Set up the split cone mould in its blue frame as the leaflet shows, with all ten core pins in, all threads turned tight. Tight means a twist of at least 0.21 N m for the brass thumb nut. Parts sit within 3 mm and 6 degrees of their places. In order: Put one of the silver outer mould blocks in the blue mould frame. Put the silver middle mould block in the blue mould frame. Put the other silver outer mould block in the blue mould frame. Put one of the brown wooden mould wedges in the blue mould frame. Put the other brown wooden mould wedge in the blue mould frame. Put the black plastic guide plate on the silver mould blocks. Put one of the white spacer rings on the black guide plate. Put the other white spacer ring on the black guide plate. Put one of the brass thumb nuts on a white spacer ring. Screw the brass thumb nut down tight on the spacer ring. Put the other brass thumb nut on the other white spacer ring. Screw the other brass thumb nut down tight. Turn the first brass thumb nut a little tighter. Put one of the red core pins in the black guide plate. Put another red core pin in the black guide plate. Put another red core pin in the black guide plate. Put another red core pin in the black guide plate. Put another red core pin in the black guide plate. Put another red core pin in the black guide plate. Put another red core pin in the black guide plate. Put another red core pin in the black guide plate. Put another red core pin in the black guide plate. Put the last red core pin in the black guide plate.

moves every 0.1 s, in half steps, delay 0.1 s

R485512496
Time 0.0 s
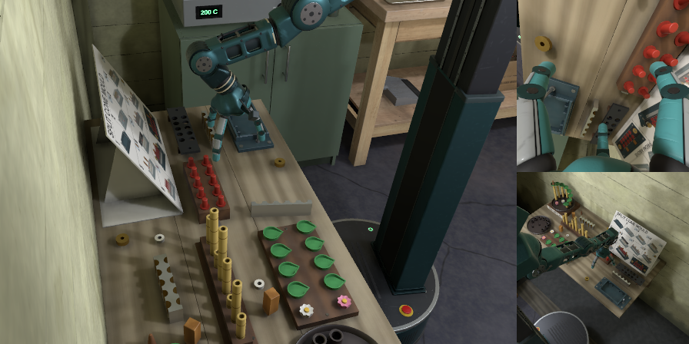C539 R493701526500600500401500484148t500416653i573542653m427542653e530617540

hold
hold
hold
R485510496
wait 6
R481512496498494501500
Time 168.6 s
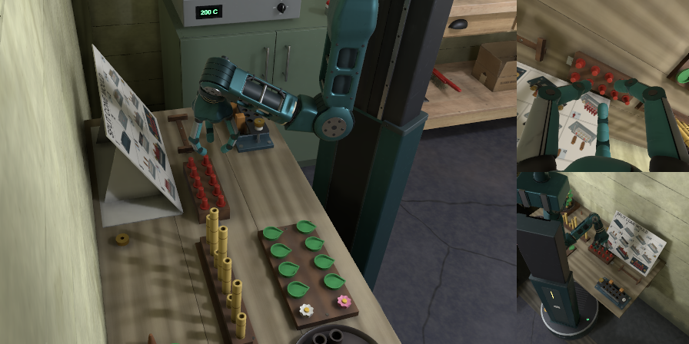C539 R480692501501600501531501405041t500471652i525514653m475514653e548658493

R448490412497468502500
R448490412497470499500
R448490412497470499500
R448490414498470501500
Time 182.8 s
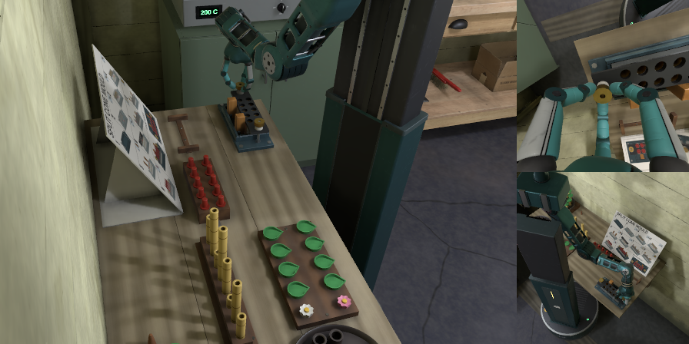C539 R497706602501600502456502410024t500479652i518510652m483510652e525645531

R501502502500500500500i484486491m517489491
Ri484486490m517489490
Ri484486490m517489490
Ri484486490m517489490
Ri484486490m517489490
Ri484486490m517489490
Ri484486490m517489490
Ri484486490m517489490
Rt500511496i489490494m512492494
Rt500503499i497497499m504498499
Rt500499500i501500500m499500500
Rt500499500m499501500
Rt500499499i501501499m499501499
Rt500498500i502501500m498501500
Rt500494500i506503500m494504500
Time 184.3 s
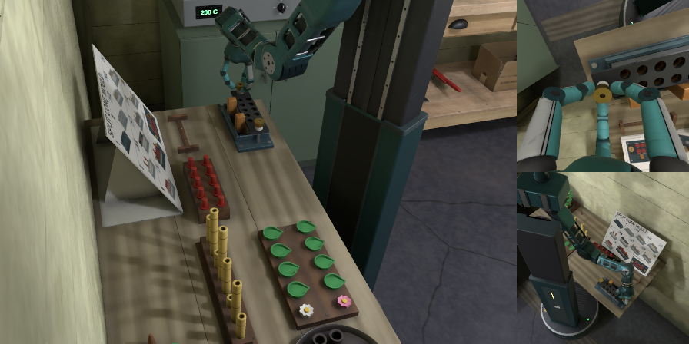C539 R497706602501600501456502410029t500476652i520512652m481511652e525645531

Rt500492500i506504500m493504500
Rt500495500
hold
hold
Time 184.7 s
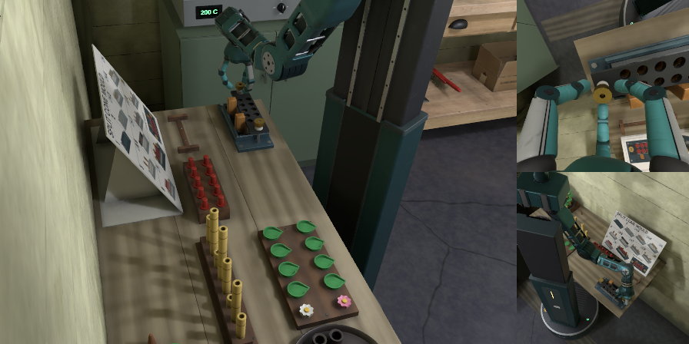C539 R497706602501600502456502410043t500470652i526515652m474515652e525645531

hold
R529500504498500501500
R552500508497500502500
R525502526
R491504543m507496499
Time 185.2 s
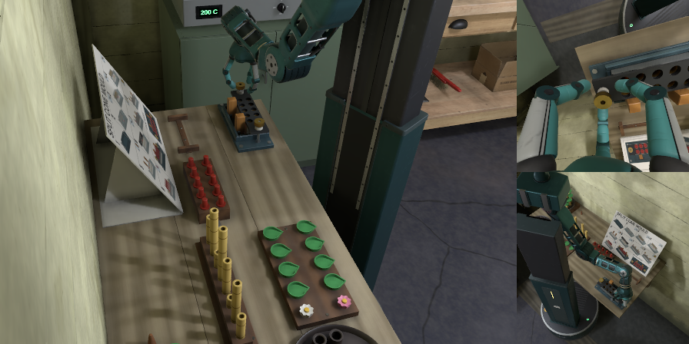C539 R502706603499600500456500410051t500470652i526515652m465520654e528645532

R462504533m510494498
R444504507m505497499
R449502475m501500500
R457502452i493496499
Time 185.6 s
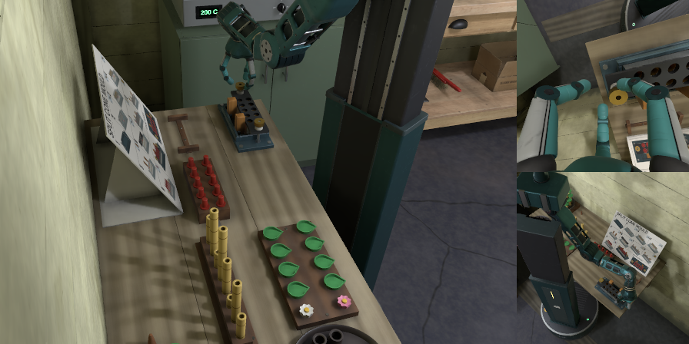C539 R496706607501600499456500410050t500470652i535520654m475514652e522641536

R490502446i489494498
R523504450i495497499
R551504472i499499500
R572508489t500508498
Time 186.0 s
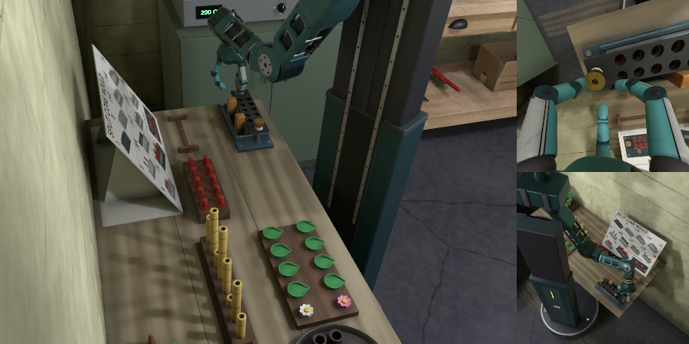C539 R493705598499600502457502410049t500460654i525515652m474515652e527647527

R561504514t500512497i501501500
R535500544t500505499
R501502558t500501500
R476502568t500499501
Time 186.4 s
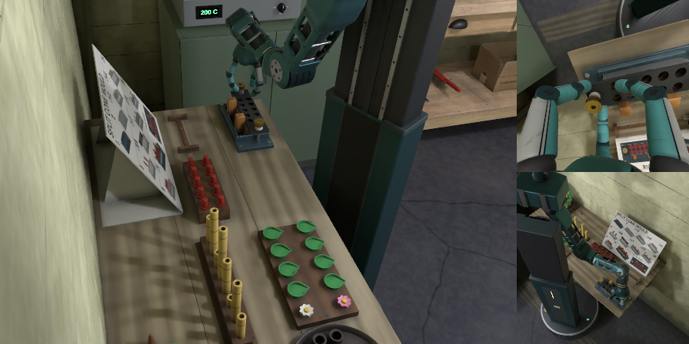C539 R503706601499600500457499410050t500471652i526515652m465520654e528645532

R459504546m511493497
R448504512m505497498
R452500473m501499500
R455500446i492495499
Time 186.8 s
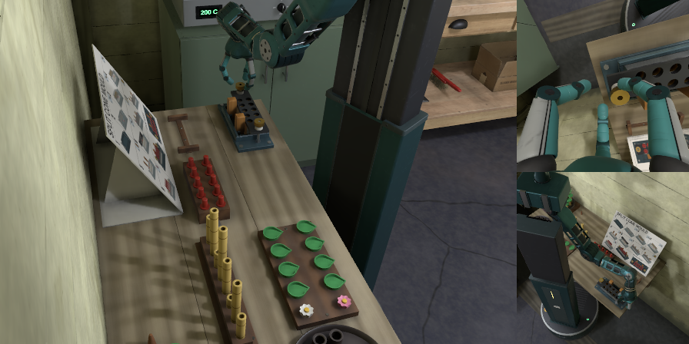C539 R496706608501600499456500410050t500470653i535520654m475514652e522640536

R485502443i488493498m499501501
R520506452i495497499
R551506475i499500500
R577508488t500507498
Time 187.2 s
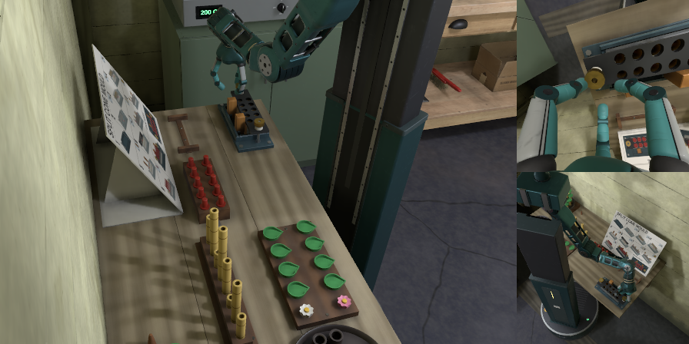C539 R493705598499600502457502410049t500461654i525514652m474515653e526647527

R567506509t500511497
R537500540
R501502558t500501500
R473502570t500499501m508495498
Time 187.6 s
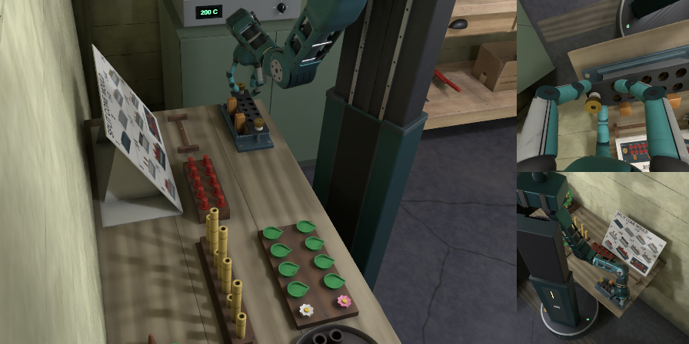C539 R503706600499600500457499410050t500471652i525515652m464521655e528645532

R458506548m512493497
R449504511t500499500m506497498
R453500471m501500500
R455500446
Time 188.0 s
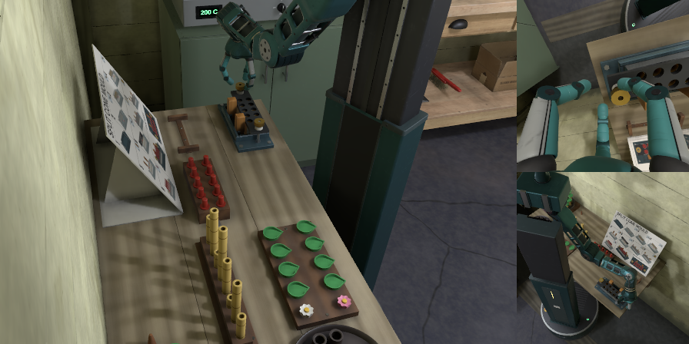C539 R496706608501600499456500410049t500470652i535520654m475514652e522641536

R482502442i489494497
R518506449i495497499
R551506475i499499500
R575510489t500509498
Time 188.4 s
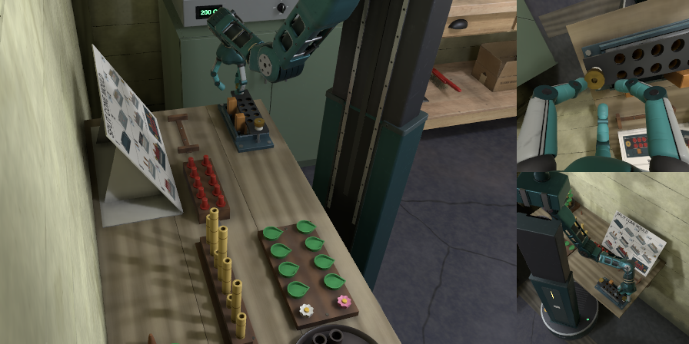C539 R493705598499600502457502410049t500460654i525514652m474515652e527647527

R566506510t500512498i501501500
R537498540
R501502558t500501500
R475502569t500498500
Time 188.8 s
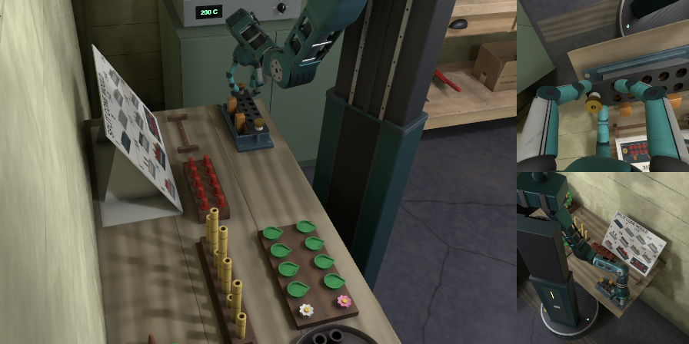C539 R503706600499600500457499410050t500472652i526515652m465520655e528645532

R458504548m511493497
R449504514m505497498
R453500471m501499500
R457500445i492495499
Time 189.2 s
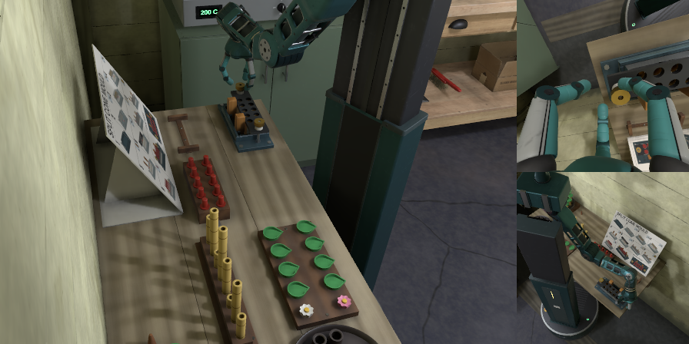C539 R496706608501600499456500410050t500470652i536521654m475514652e522640537

R483502441i488493498m499501501
R519506450i495497499
R551506475t500502500i499499500
R575510489t500509499i501501500
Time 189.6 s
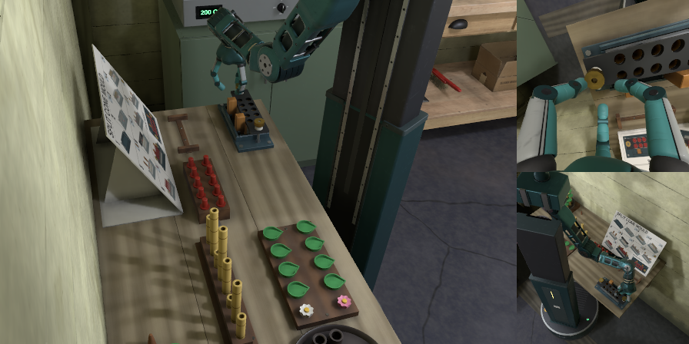C539 R493706598499600502457502410049t500460654i525514652m474515653e527647527

R566506510t500512498
R537500540
R501502558t500500499
R475502569t500498500m508495498
